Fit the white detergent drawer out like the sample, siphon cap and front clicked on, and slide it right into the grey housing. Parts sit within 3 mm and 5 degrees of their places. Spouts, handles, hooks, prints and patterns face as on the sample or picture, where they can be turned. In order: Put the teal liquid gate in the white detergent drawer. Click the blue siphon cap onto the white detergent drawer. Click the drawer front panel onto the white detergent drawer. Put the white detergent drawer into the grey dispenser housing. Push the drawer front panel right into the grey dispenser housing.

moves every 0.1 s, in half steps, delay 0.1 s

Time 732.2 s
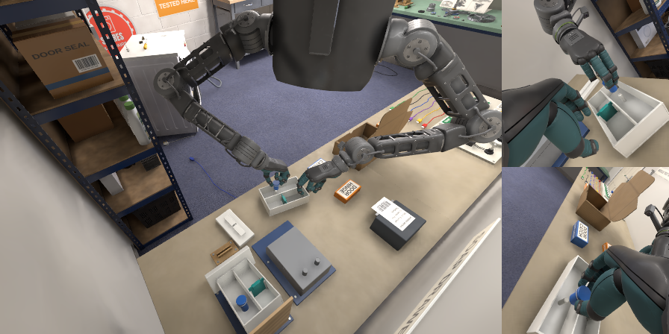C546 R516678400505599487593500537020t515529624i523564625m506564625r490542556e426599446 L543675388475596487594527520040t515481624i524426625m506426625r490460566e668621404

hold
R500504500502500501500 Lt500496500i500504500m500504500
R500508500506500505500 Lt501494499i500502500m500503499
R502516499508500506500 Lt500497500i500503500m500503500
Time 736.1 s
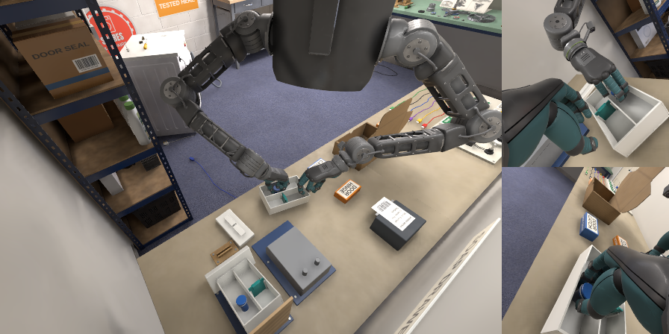C546 R516690400501600492593502538015t514531624i524561625m506561625r490542557e431604441 L543675388475596487594527520032t515477625i524430625m506430625r490460566e668621404

R500508500t500499499i500502500m500502500
R500504500t500496500i500504500m500504500
Rt500492500i500509500m500510499r500499502
Rt501492500m500508500r500499505
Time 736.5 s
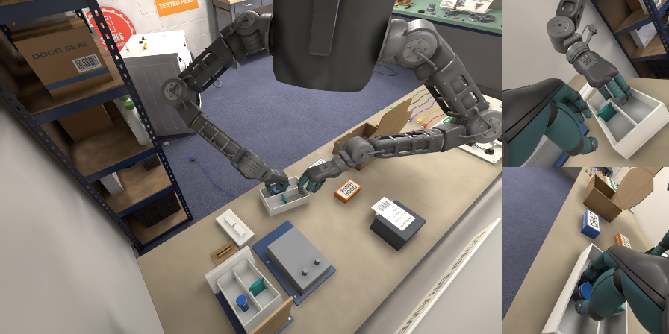C546 R516692400500600493593503537022t514528624i524565625m506565625r490543556e431605441 L543675388475596487594527520032t515477625i524430625m506430625r490460566e668621404

R500498500t501495500r500499505
R500494500r500499505
R498480501r500499505 L498498499497502497500
R496462501500498500500r500499504 L493496498490508495500
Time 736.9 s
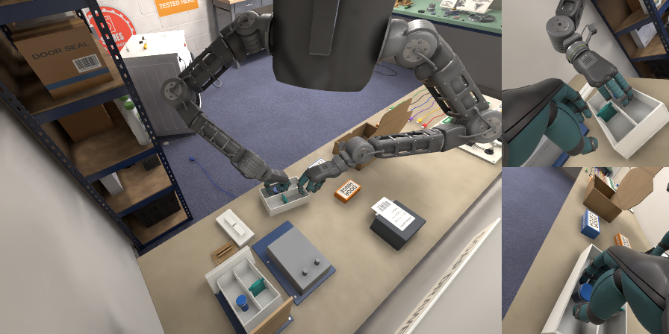C546 R516691400500600493593503537035t515522624i523571625m506571625r490542562e430604441 L543675388475596486594527520032t515477625i524430625m506430625r490460566e668621404

R482448495499496498500t500488500i500513500m500513500r500499503 L484492494480516487500
R462446484497492497500t500476500i500525500m500525500 L477488492469524480500
R435456469494488495500t500477500m500523500 L470486490461532474500
R415474459494484493500i500513500 L468484491459536473500
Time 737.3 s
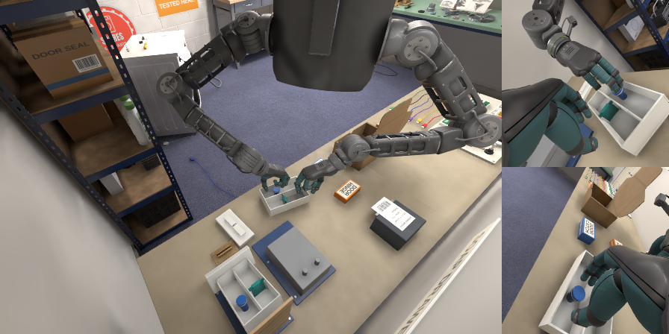C546 R511681398502600491591502541069t515505625i524590625m506589626r490540566e426599445 L540673386483595473598518503032t515477625i524430625m506430625r490460566e661624398

R404490449492480494500 L468484491456536471500
R399500449492480494500e492486507 L467484489456536471500
R399508449491480492500e498490499 L467486489455538469500e436510452
R399516449491480492500 L469486488455538469500e436504454
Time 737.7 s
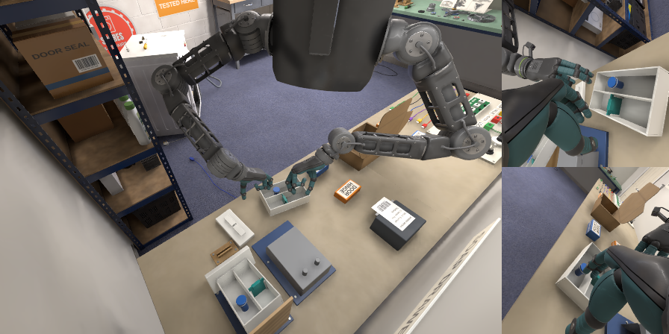C546 R491679387509599486585500553086t515496624i524597625m506597625r490540566e424596447 L534669383491584447596494474032t515477625i524430625m506430625r490460566e648627388

R404522449492480494500 L469486488456536471500e438502460
R409528454492480494500 L472486490456536471500
R424528460493484496500 L472488490456536471500
R446522472495490497500 L471488488456536471500
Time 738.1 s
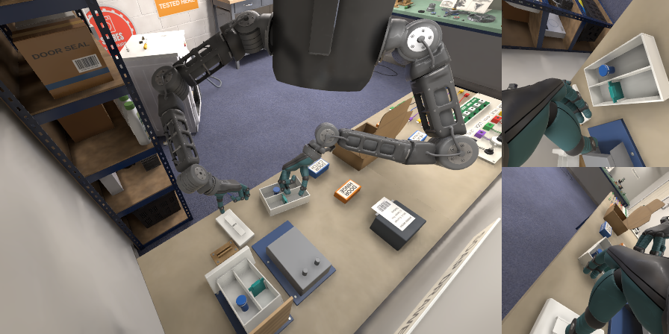C546 R472683377517597482577499564086t515496624i524597625m506597625r490540566e427598443 L527666380490565424582462457032t515477625i524430625m506430625r490460566e636627380

R470514484496494499500 L473488487455536469500
L473488487455536469500
L473488487456538471500
L473486485456538471500
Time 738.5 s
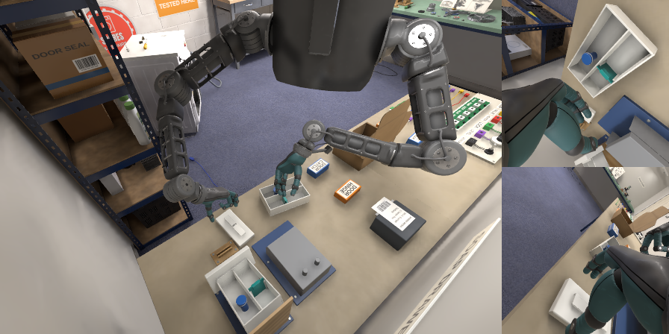C546 R466686373518596481574499567086t515496624i524597625m506597625r490540566e428599441 L521662377479541411558432455032t515477625i524430625m506430625r490460566e625625374

L475486485456536471500
L474488483456536471500
L474488483456536471500
R500500500 L474486483456536471500
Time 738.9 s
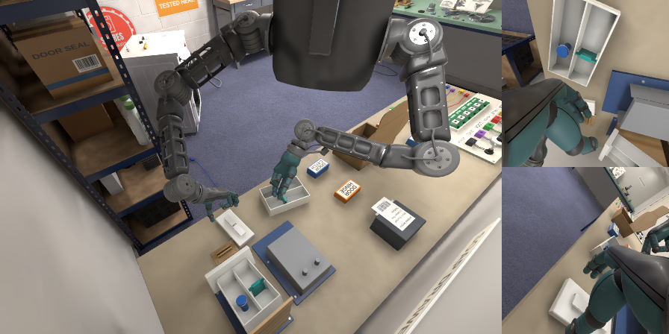C546 R466686374518596480574500567086t515496624i524597625m506597625r490540566e428599441 L515659373461517410531410470032t515477625i524430625m506430625r490460566e616620368

L476486482456536471500
L476486482459534473500
L481488485466528477500e474464476
L486492489476520482500
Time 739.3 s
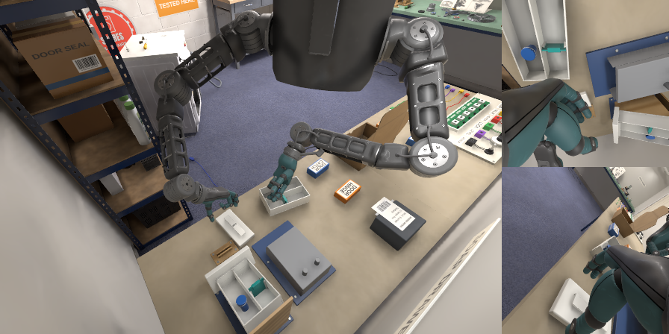C546 R466686373518596480574500567086t515496624i524597625m506597625r490540566e428599441 L509655370441500420506400495032t515477625i524430625m506430625r490460566e610613363

L492496494486512489500
L497500497494506495500
hold
hold
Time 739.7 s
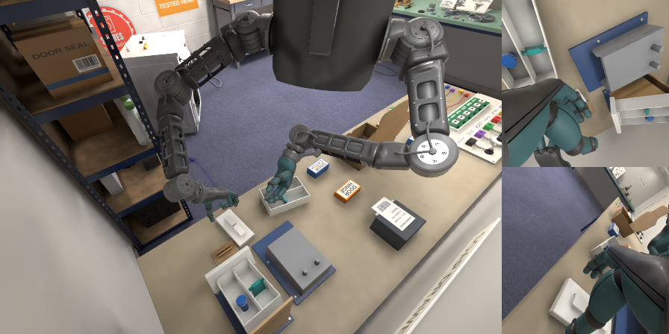C546 R466686374518596480574500567086t515496624i524597625m506597625r490540566e428599441 L507654369434497425500400504032t515477625i524430625m506430625r490460566e609610361

hold
hold
hold
L502500499
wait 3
R501508498
R503518497
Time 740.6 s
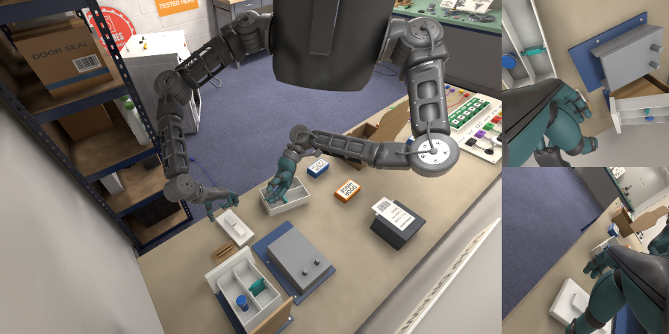C546 R466686373518596480574500567086t515496624i524597625m506597625r490540566e428599441 L507654369434497425500400504032t515477625i524430625m506430625r490460566e609610361

R507530494
R508536491
R508534491
R505528494t500507500i500494500m500494500
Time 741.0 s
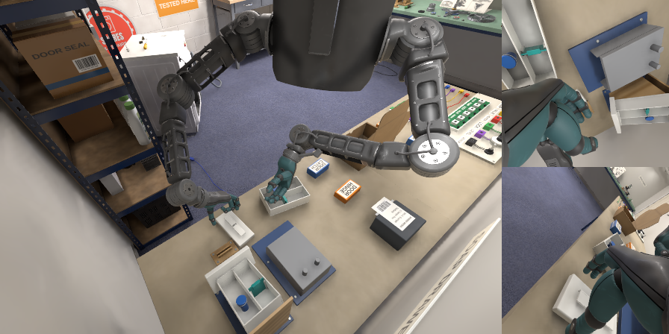C546 R467692372518596481574500567086t515496624i524597625m506597625r490540566e432603438 L508654369434497425500400504032t515477625i524430625m506430625r490460566e609610361

R503518497t500513500i500488500m500488500
R502510499t500513500i500489500m500488500
R502504499t500506500i500496500m500493500
Rt501510500i500497500r500500499
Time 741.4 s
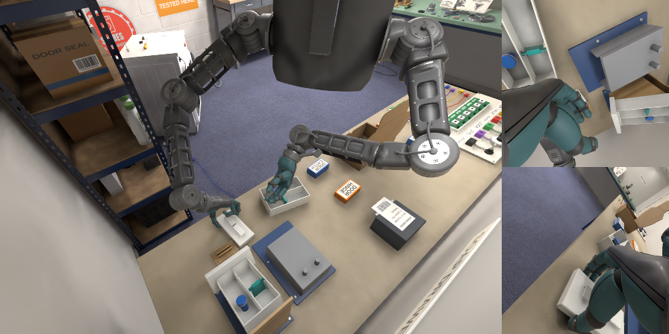C546 R468696371518596480574500567067t515506624i524588625m506587625r490540566e433604437 L507654369434497425500400504032t515477625i524430625m506430625r490460566e609610361

R500502500t501525498i499490500m500490498r500500497
Rt502538494i499482499m500483497
Rt502537493m500482497r500500497
Rt503539492i499479498m500479496r500500497
Rt503538492
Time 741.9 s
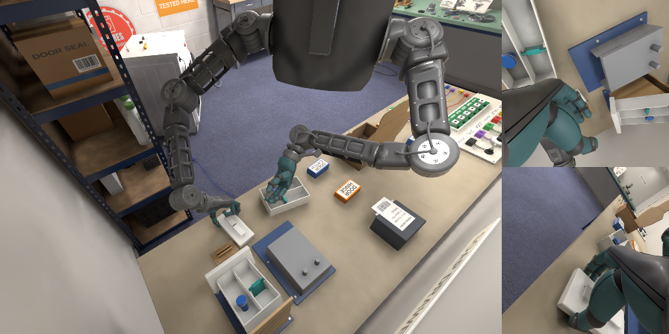C546 R468696371518596480574500567064t515509624i524588625m506588625r490540562e433604437 L507654369434497425500400504032t515477625i524430625m506430625r490460566e609610361

Rr500500497
hold
Rr500501497
hold
hold
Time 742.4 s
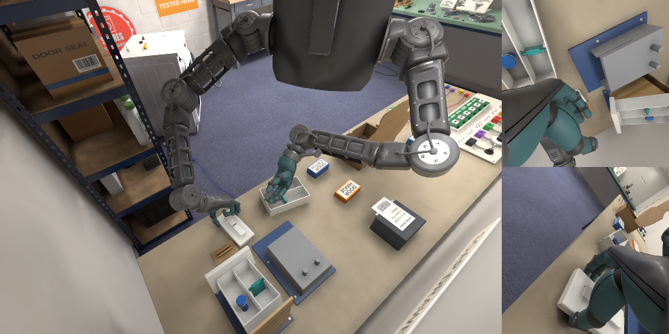C546 R468696371518596480574500567064t515509625i524587625m506587625r490541557e433604437 L507654369434497425500400504032t515477625i524430625m506430625r490460566e609610361

R500498500r500501498 L501500502t500499500
R500494500 L499500504
R499480502 L500502506
R497466503500498500500e483478507 L499502504
R501448502500496500500e479470508
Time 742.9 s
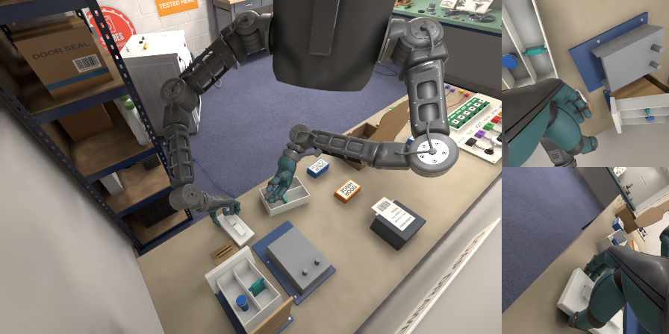C546 R468693372518596480574500567064t515508625i524587625m507587625r490542556e431602438 L508655369434497425500400504031t515476625i524430625m506430625r490460566e609611362

R507436496500494500500e483470505 L498500501
R525422486498488499500e489470497
R541416475498484499500e497470482
R552410466496480499500e505470467
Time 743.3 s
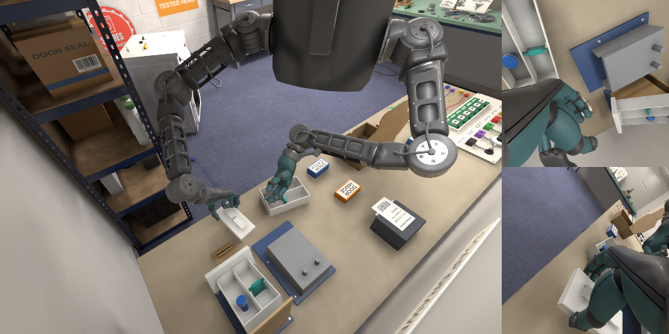C546 R471679370519596481570501572064t515508625i524587625m507587625r490542556e429596437 L507655370434497425500400504031t515476625i524430625m506430625r490460566e609611362

R558408464496478499500e511470461
R556410465496478499500e517472458
R553416468498480501500e519474459
R541436475498484501500e517478466
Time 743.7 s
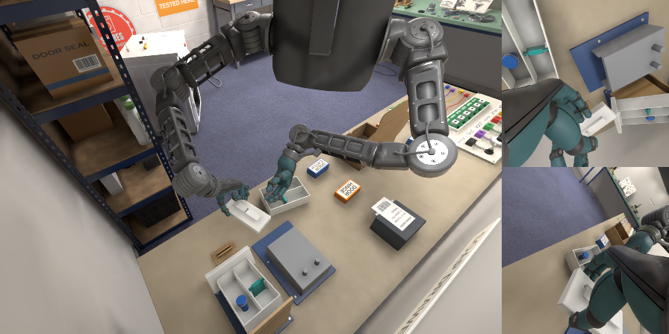C546 R483660363522596481558503582064t515508625i524587625m507587625r490542556e432590429 L507655370434497425500400504031t515476625i524430625m506430625r490460566e609611362

R526458484498490499500e512484476
R513482494
R504494499500498500500
hold
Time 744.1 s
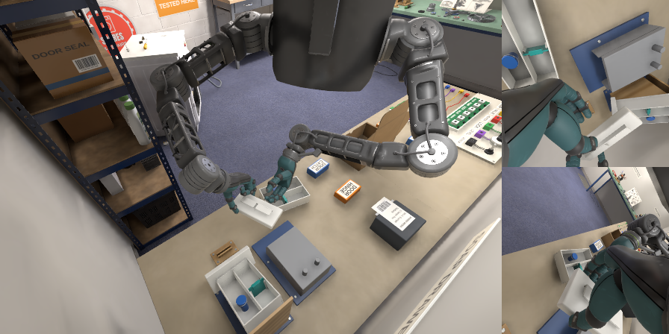C546 R488652360523595481553504585064t515508625i524587625m507587625r490542556e433587426 L507655370434497425500400504031t515476625i524430625m506430625r490460566e609611362

hold
L494500493t500499500
L488500487501500502500t500494499i500502500m500502500r500500499
L479500479501498504500t500499500
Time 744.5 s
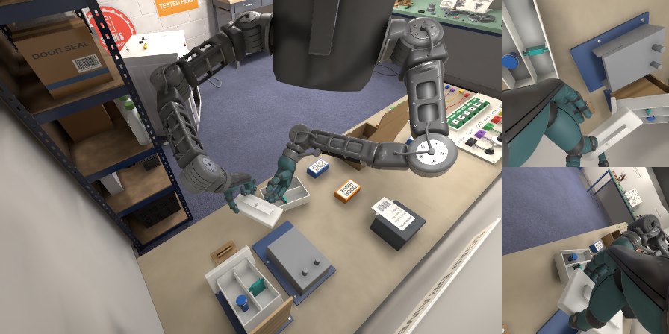C546 R488652361523596482552504585064t515508625i524587625m507587625r490542556e433587426 L507655369434497425500400504031t515476625i524430625m506430625r490460566e608611362

L473500473t500493498i500503499m500503499
L476500474t500502500i500501500m500501500
L481498477t500497500i500503500m500504500r500500501
L487500485t500499501
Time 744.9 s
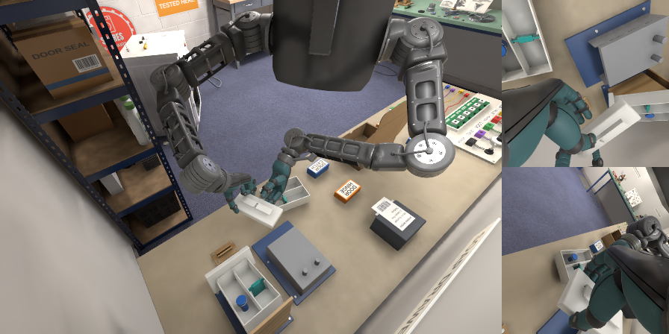C546 R488652360523596482552504585064t515508625i524587625m507587625r490542556e433587426 L502655364435497424501400503024t515472624i524433625m506433625r490460566e606610361

L493500492i500504500m500504500
Lt500497500i500504500m500504500
Lt500496500m500504500
L500502500t500496500i500504500m500504500
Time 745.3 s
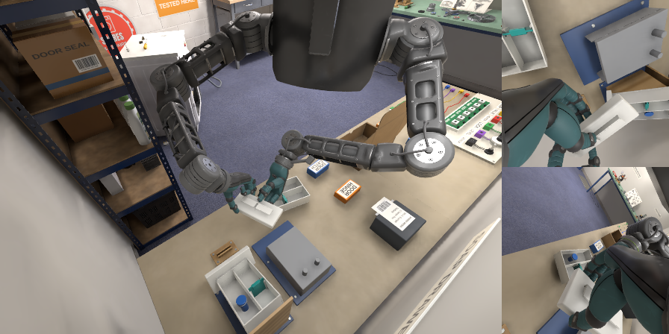C546 R488652360523596482552504585064t515508625i524587625m507587625r490542556e433587426 L500654362435497424501400503017t515469624i524437625m506438625r490460566e606610361

Lt500496500i500504500m500499500
Lt500501500i500504500m500499500
Lt500493498i499502499m500503499r500500499
Lt501485495i499505498m500508497r500500497
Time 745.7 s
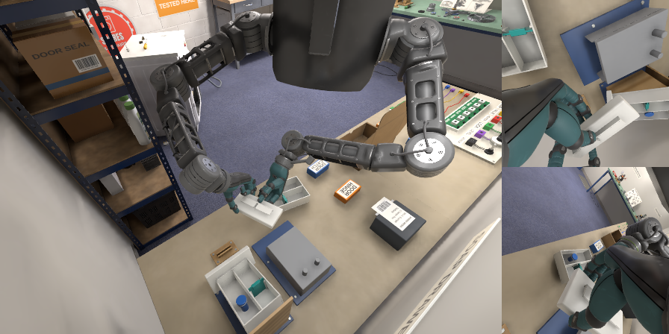C546 R488652360523595482552504585064t515508625i524587625m507587625r490542556e433587426 L500655362435497424501400503014t515468625i524440626m506438625r490460566e606610361

Lt502479492i499508497m499510496
Lt502481493r500500497
Li498509497r500500497
Rt502530495i499484499m499485497r500501500 Lr500500497
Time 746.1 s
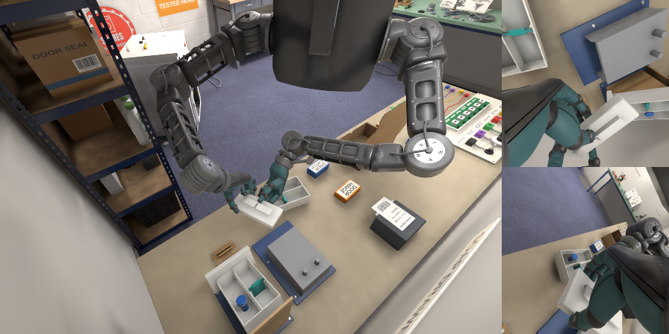C546 R488652360523596482552504585064t515508625i524587625m507587625r490542556e433587426 L500655362435497424501400503011t516465624i524439625m506440625r490460562e606610361

Rt501510500i500495500m500495500r500501500 Lr500500497
Rt500499500i500501500m500501500r500499500 L501498502
Rt500497500i500503500m500503500r500499500 Lr500499497
Rt500496500i500505500m500505500 L501500502
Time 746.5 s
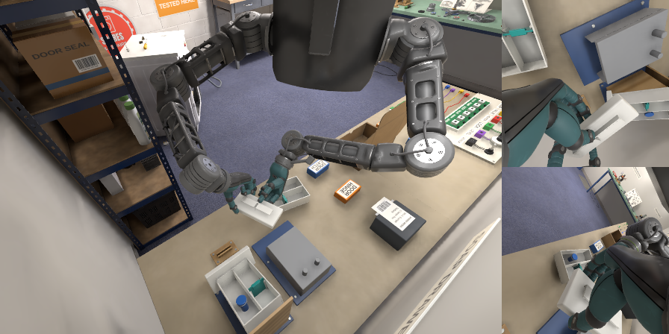C546 R488652361523596482552504585069t515506625i524589625m507590625r490542556e433587426 L500655362435497424501400503011t515465624i523439625m506440625r490459559e606610361

R498498501t500487499i499512500m500512500r500499504
R498492501t500491500i499509500m500509500r500499506 Lt501482494r500499498
R495480504t500495500i500502500m500502500r500500507
R492466507t500501500i500497500r500499506
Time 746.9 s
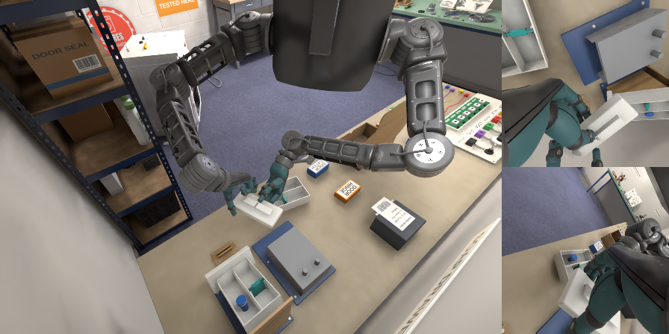C546 R488650361523595482552504585088t515496624i524599625m507599625r490541561e433587426 L501655362435497424501400503011t515465624i523439625m506440625r490458556e606610361

R490454509502504499500r500499504 L506500505503502497500
R492452509503510497500t500505500i500496500m500496500r500499503 L513500515508504491500
R502470506509524495500t500505500i500495500m500496500 L530500531517508480500
R511494501515538494500m500496500 L548502548526512469500
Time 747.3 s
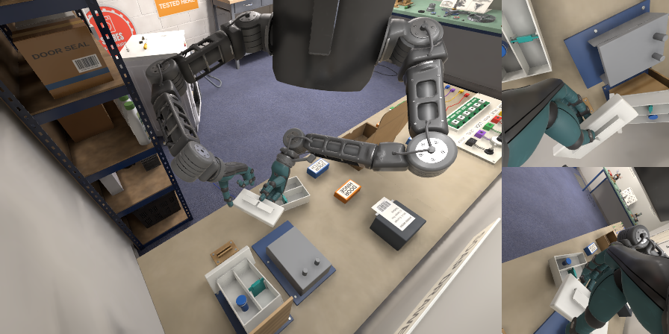C546 R486642362523596482559500581078t515500624i524593626m507594626r490540566e430584430 L503655366433506426494400497011t515465624i523439625m506440625r490458556e608608360

R522514498518548490500t500505500e494512514 L561502565532514461500
R525524495520552490500t500514500i500494500m500493499r500500497e493514519 L568502574537516456500
R524528497522554489500t500499500i500499500m500499500r500501500e493518519 L569502578540518453500
R526528496520556490500t500496500i500501500e492522523 L569504578540518453500
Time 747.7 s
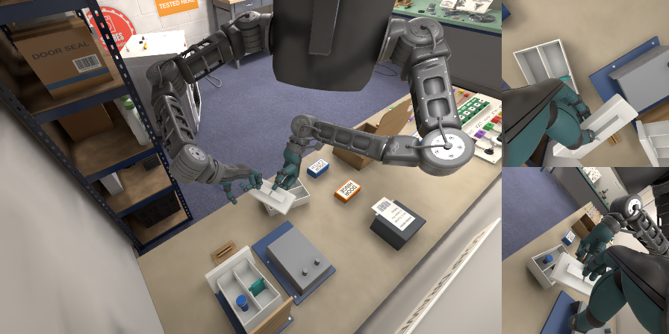C546 R491646362524596488584486553064t515509625i524589626m507589625r490540565e428587433 L517657381432544441463411475011t515465624i523439625m506440625r490458556e612604358

R525528495519556488500r500500501e491520526 L569506578540518451500
R524528495519556488500 L566506576540518451500
R526528496520556490500 L565508572540518451500
R526528496520556490500 L564510567542518452500
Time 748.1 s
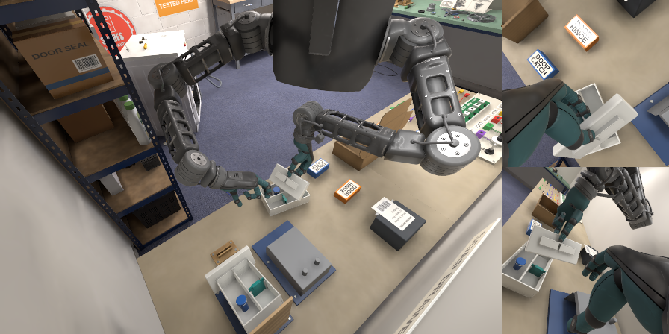C546 R497652361527596492596474512073t515503625i524591626m507591626r490540566e427592438 L532660398448579467432438460011t515465624i523439625m506440625r490458556e612603357

R526528496518554490500 L559516560542518452500
R522526496518548490500e492508523 L553522547540518453500
R516518497512536492500e494502514 L542532523538518453500
R512512499509524495500 L531540499535516456500
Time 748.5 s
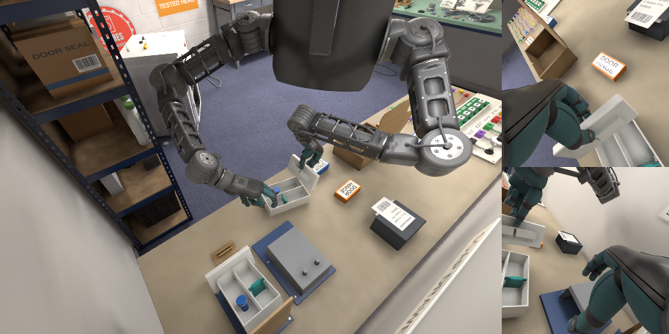C546 R502657361531595495592469476073t515503625i524591626m507591626r490540566e425594442 L544665409476597499412478458011t515465624i523439625m506440625r490458556e609606359

R506506498503512497500 L517536487528512467500e478502502
L509526483518508478500e477486494
L502514487e484484494
R500500500500500500500
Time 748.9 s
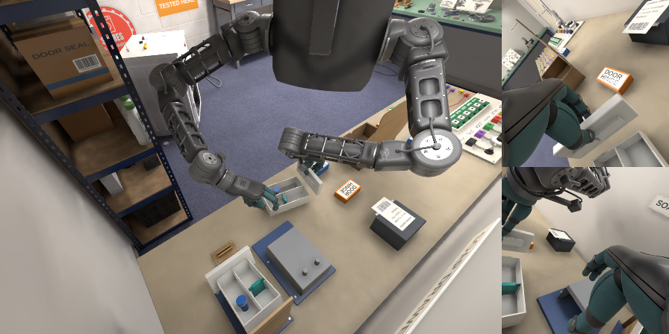C546 R502657360532595494590468470073t515503625i524591626m507591626r490540566e425594443 L547671407494599514407500463011t515465624i523439625m506440625r490458556e605605359

L500500500500500500500
hold
L500500500
L498504499
L498510499500502500500
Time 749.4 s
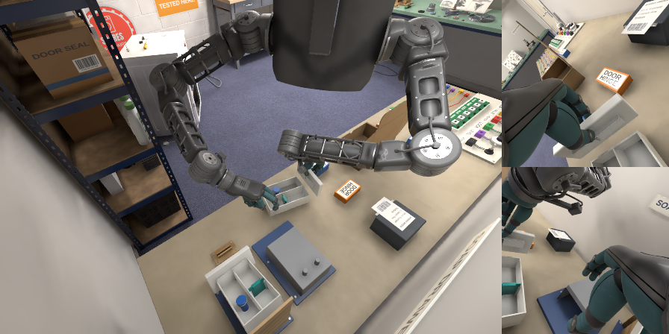C546 R502658360532595495590468470073t515503625i524591626m507591626r490540566e425594443 L547671407494599514407500463011t515465624i523439625m506440625r490458556e605605359

L493516498500504500500
L491520497500504500500
L488522495500504500500
L490520495t500483494i499510497r500499500
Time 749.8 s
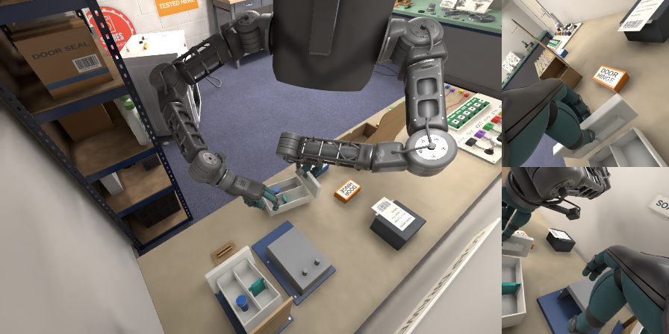C546 R502658360532595495590468470073t515503625i524591626m507591626r490540566e425594443 L546675406494599515406500465011t515465624i523439625m506440625r490458556e603607360

L493516496
L495516497
L498516499
L500514500
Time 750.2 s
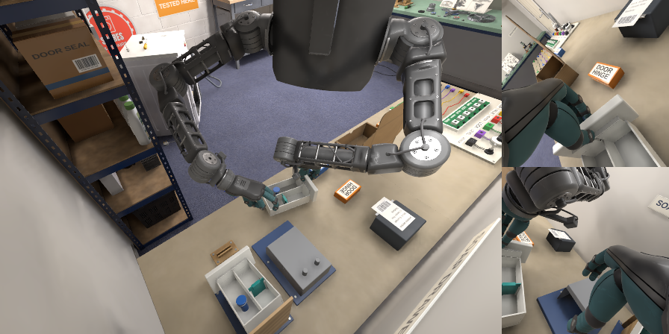C546 R502658360532595495590468470073t515503625i524591626m507591626r490540566e425594443 L544679405494599515406500466011t515466624i523440625m506440625r490457556e601608361

L500510500
L500506500
L500504500
hold
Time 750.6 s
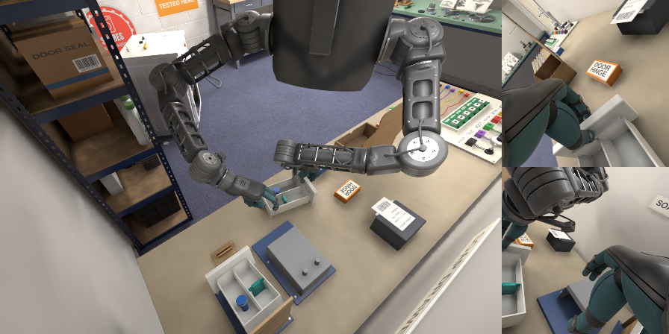C546 R502658360532595495590468470073t515503625i524591626m507591626r490540566e425594443 L544681405494599515406500465011t515466624i523440625m506440625r490457556e601609361

hold
hold
L500502500t502473489i498514494m500513494
L500508500t503468485i497517493m500516493
L500516500t503467484i497518492m499517492
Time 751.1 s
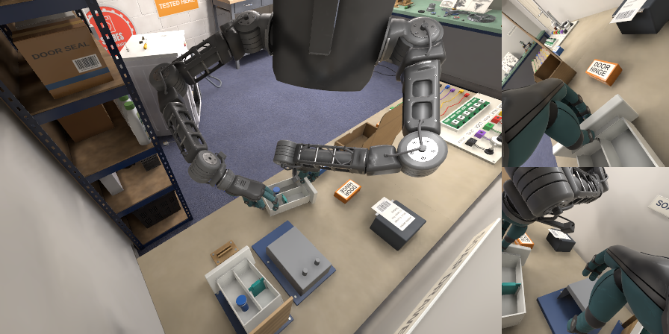C546 R502658360532595495590468470073t515503625i524591626m507591626r490540566e425594443 L544682405494599515406500465010t515465624i523440625m507440625r490457556e601609361

L500520500
L500520500
L500520500
L501522502
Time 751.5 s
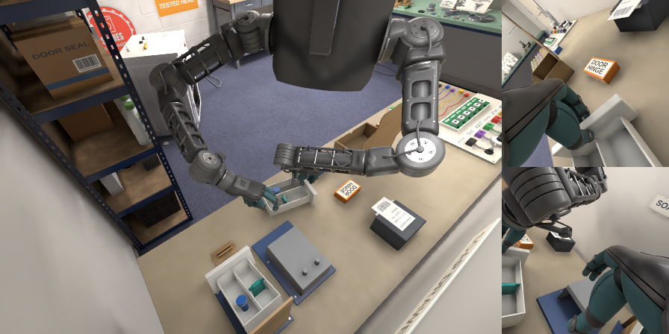C546 R502657360532595494590468470073t515503625i524591626m507591626r490540566e425594443 L544684405494599515406500466009t514465624i522440625m505441624r490457556e601610362

L501522502500500500500t506466483i499517493
L501520502
L501514502
L501506502
L501496502
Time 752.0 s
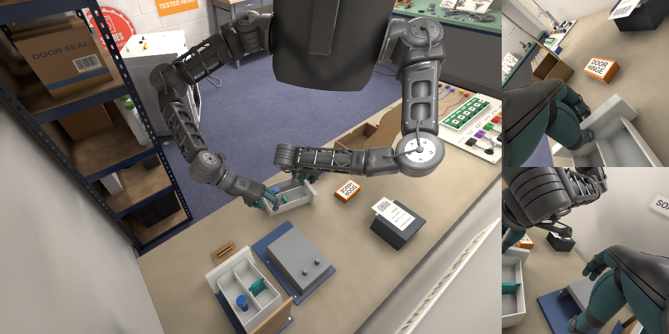C546 R502658360532595495590468470073t515503625i524591626m507591626r490540566e425594443 L544684405494599515406500466009t515465624i524440625m505441624r490457556e601610362

L501492502
L500488500
hold
hold
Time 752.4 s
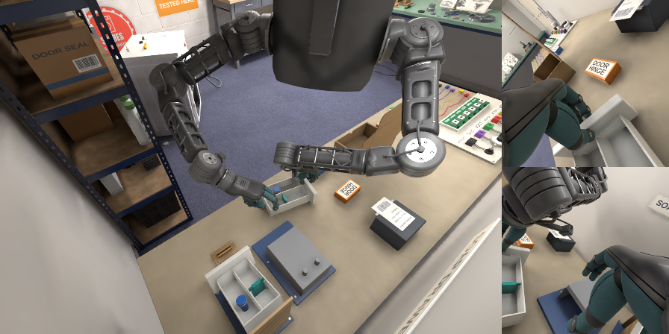C546 R502657360532595495590468470073t515503625i524591626m507591626r490540566e425594443 L544682405495599515406500466010t515465624i524440625m505441625r490457556e601609362

hold
R489496493497504505500t500505500i500495500m500494500 L500500500
R478490482493508511500t500511500i500489500m500488500 L500504500t503473488i498512495m500512494
R459482468487516519500t500511500i500489500m500488500 L500506500t501491497i499504499m500504498
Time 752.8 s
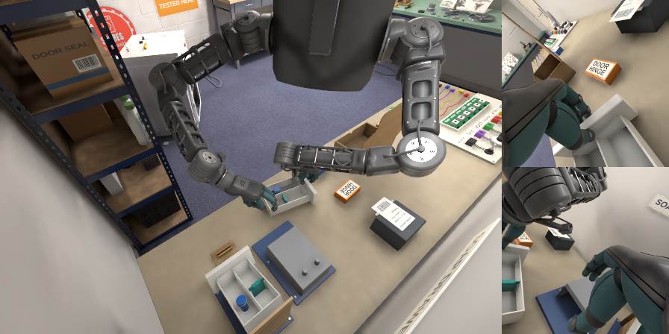C546 R500657359528596491590470468063t515508625i524586626m507585626r490540566e424592444 L544683405495599515406500466010t515465624i524440625m505441625r490457556e601610362

R446476458482522524500t500510500i500489500m500489500 L500506500t500501500i500499500m500499500
R436474452479524527500t500503500i500495500m500494500 Lt500503500i500497500m500497500
R438474454478522525500t500502500i500496500e488454501 Lt500504500i500495500m500495500
R452480464483518520500t500503500i500498500e492464500 L500492500t500507500i500493500m500493500r500502504
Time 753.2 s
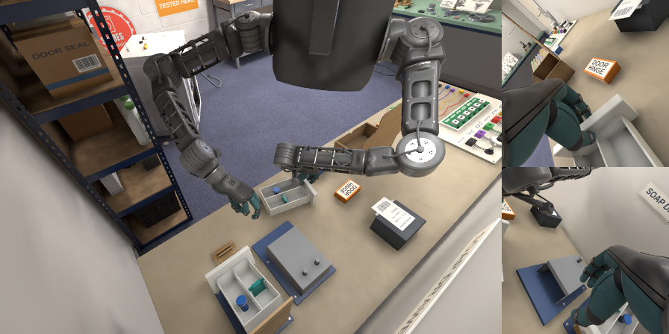C546 R487652349508596475588481457045t515516625i524576626m507575626r490540566e421584445 L544683405494599515406500466017t515469624i524437625m505437625r490457556e601610362

R470486476489512514500t500502499i500498499m500498499 L499482498i500496500m501496500r500501505
R486494488496506507500t501512498i499493499m500494498r500500498 L501464496500498500500t500503500r500501505
Rt500502500i500499500m499500500r500500501 L500448494500492500500t500506500i500495500m501494500r500501505e510474485
Ri500502501m500502501r500500501 L494442493499478498500t500517500i500483500m501482500r500501505
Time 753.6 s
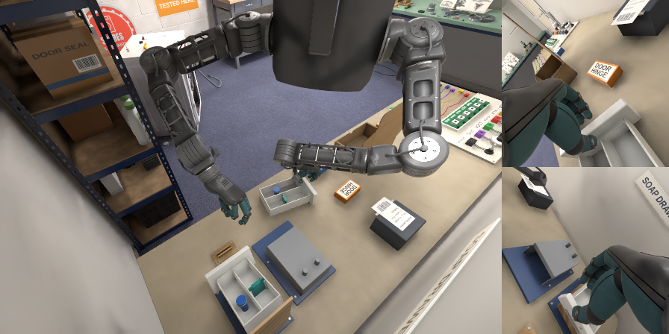C546 R483650345501595470587485453033t516523624i523571625m506571624r490540565e421581445 L544676405494599515407500463028t515475624i524432625m506432625r490459562e602607360

Rt499496501m500503501 L489450497499462496500t500523500i500477500m500477500
L482468501498450494500m500483500
L478486504498442494500
L476500505498440494500
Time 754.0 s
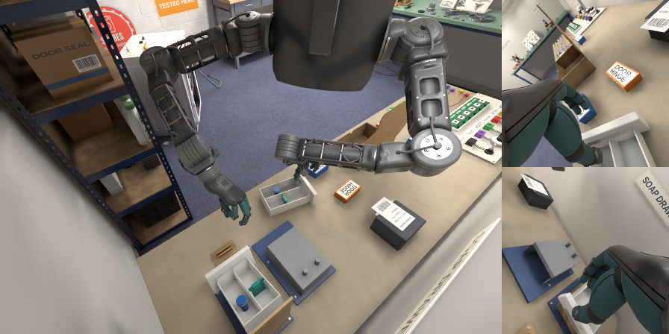C546 R483650345501595470587485453040t515520625i524574626m506574625r490540566e421581445 L541669404493599511424502435073t515497624i524409625m506409625r490459566e606606359

L478508504498438494500
L476514503496438495500
L476516503496440495500e523512506
L476516505498440494500e525510505
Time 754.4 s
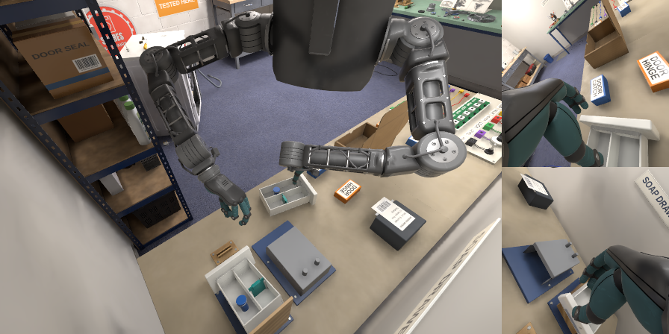C546 R483650345501595470587485453040t515520625i524574626m506574625r490540566e421581445 L536671405494600506460503408074t515498624i524409625m506409625r490459566e611610361

L476516505498438494500
L476516505498438494500
L476516503496440495500
L478516502496442495500
